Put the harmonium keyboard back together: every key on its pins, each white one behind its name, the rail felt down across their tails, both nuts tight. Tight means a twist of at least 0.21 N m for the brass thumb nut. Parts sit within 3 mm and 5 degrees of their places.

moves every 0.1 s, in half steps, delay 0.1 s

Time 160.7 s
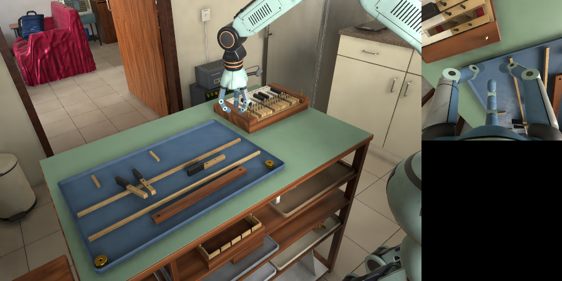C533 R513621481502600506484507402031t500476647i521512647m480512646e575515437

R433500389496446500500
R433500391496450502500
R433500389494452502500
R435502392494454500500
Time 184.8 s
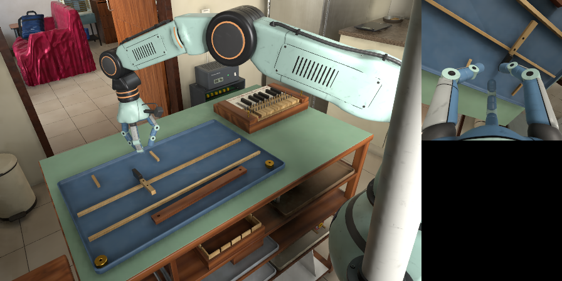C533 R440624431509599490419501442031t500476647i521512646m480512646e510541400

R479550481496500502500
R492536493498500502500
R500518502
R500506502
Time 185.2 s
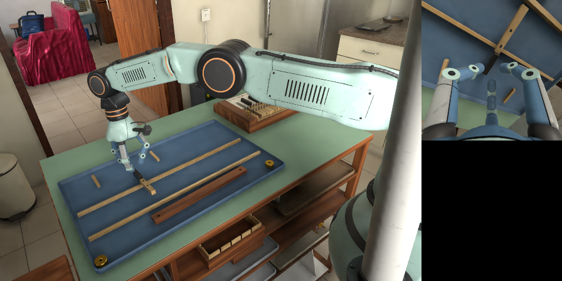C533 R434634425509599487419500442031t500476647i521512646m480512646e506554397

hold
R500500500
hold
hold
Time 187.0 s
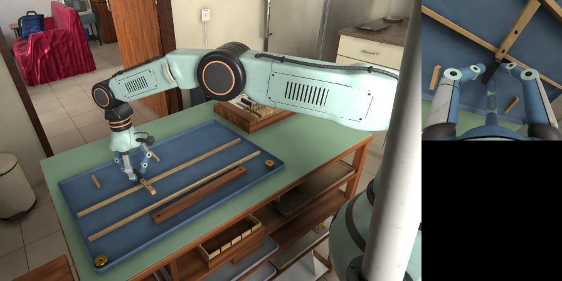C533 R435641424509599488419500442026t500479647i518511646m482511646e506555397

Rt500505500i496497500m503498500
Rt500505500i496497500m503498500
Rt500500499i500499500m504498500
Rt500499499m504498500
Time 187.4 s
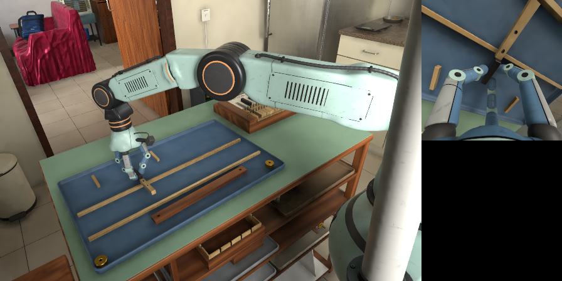C533 R435641424509599488419500442018t500484647i515509647m484509646e506555397

Ri501500499m504497500
Rt500501500i499499500m500499500
Rt500507497i492495496m505496496
Rt500513495i485492493m511493493
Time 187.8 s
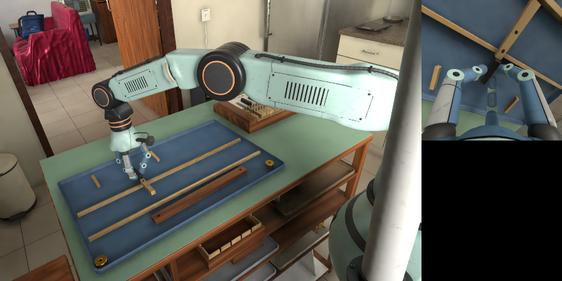C533 R435641424509599488419500442017t500482647i515509646m488508647e506555397

Rt500515493i483490490m515490490
hold
R500490500t500514493m510491493
R500474500
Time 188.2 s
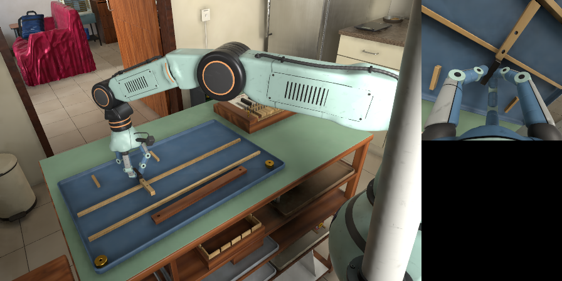C533 R435641424509599488419500442007t500484646i506507643m493507643e506555397

R504450504
R511424515
R532416536502500500500
R558426562
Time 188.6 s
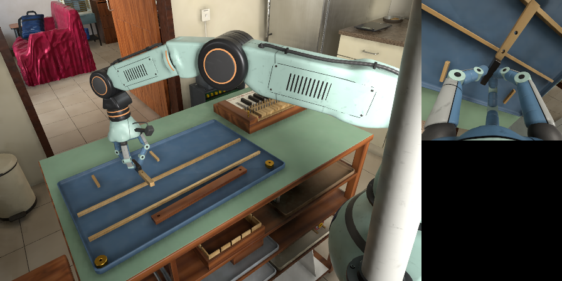C533 R436631425509599488419500442007t500484646i506507643m494507643e507548398

R577448583502500500500
R584476594504502500500
R588494596504502498500
R590498598504500498500
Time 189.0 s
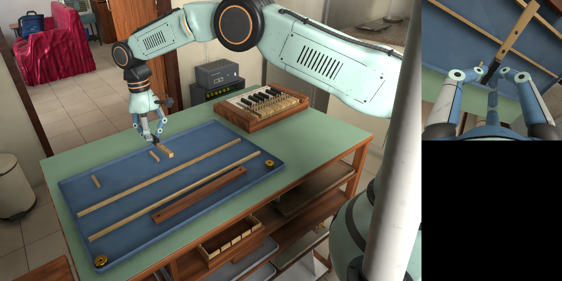C533 R451620442508599490418501442007t500484646i506507643m494507643e517531405

R588498600506500500500
R588500598506500500500
R590500598506500500500
R588500596506500500500
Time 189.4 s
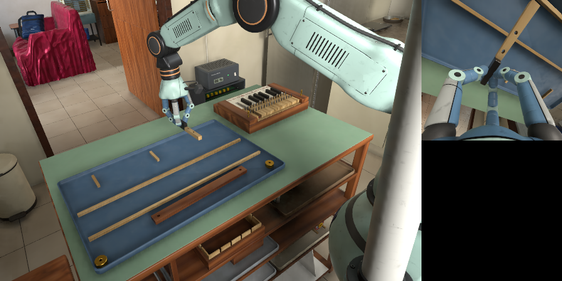C533 R471619463508599493418502443007t500484646i506507643m494507643e527526414

R588498598506500498500
R588500598506500498500
R588500598506502500500i492490493m509490493
R588500596506502500500
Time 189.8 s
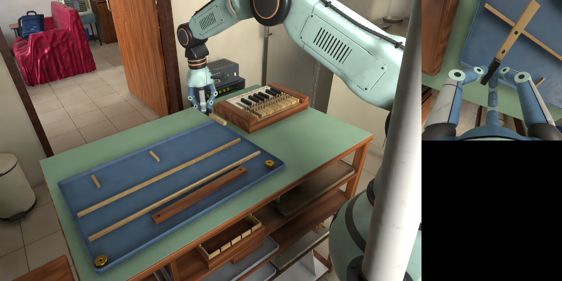C533 R490619484507600497418504443007t500484646i506507643m494507643e537526423

R588500598506500500500
R588502598
R582506590504500500500
R575512581
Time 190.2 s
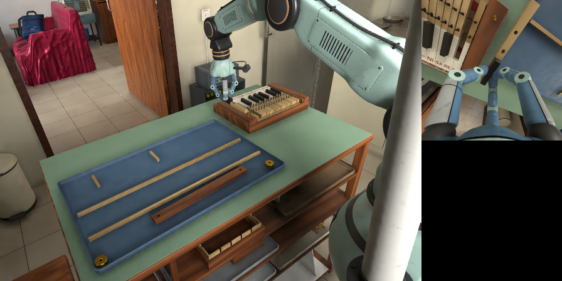C533 R509619505507600500418505443007t500484646i506507643m494507643e546533433

R552520558
R528528532502500498500
R507524512i490491493m510491493
R500512502502500500500
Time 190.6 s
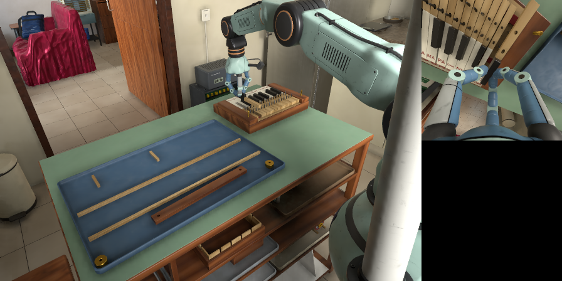C533 R521623518507600501418506443007t500484646i506507643m494507643e552544440

hold
hold
hold
R500506500
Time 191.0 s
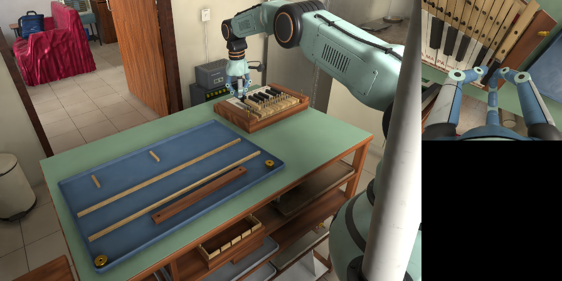C533 R521625519507600502418507444007t500484646i506507643m494507643e552544440

R500512502498500498500
R500516502
R500520502
R500522500
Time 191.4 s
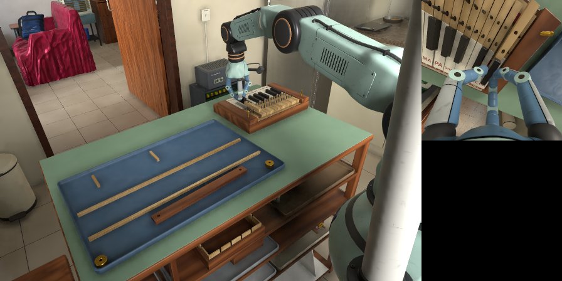C533 R521628519508600501418507443007t500484646i506507643m494507643e552547441

R500524500
R500516500
R500506500
hold
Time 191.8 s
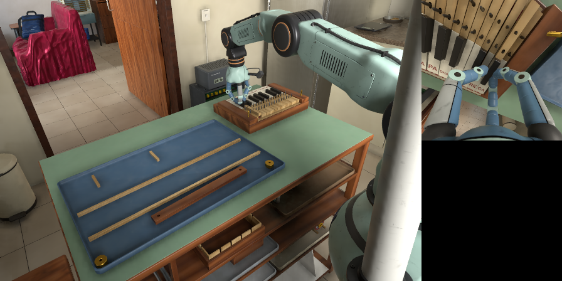C533 R521632519508600501418507443007t500484646i506507643m494507643e551550441

hold
R500498500t500507497i495495497m505495497
Rt500499500i499500500m501500500
R500496500t500498500i502501500m498501500
R500492500t500496500i504502500m496502500
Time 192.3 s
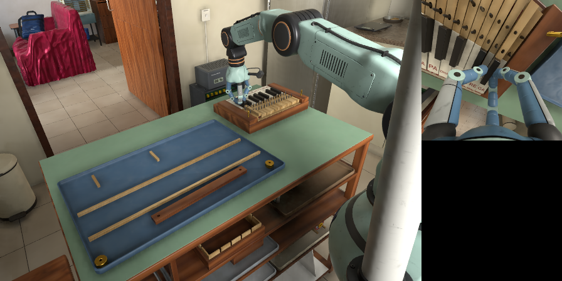C533 R521631519508600501418507443009t500483647i506507644m493507644e552549441

R498480500500498500500t500493500i509504501m491504501
R499468492500496500500t500493500i511504502m490504502
R492462463500488500500t500497500i510503502m491503502
R487460429500478502500m494502502
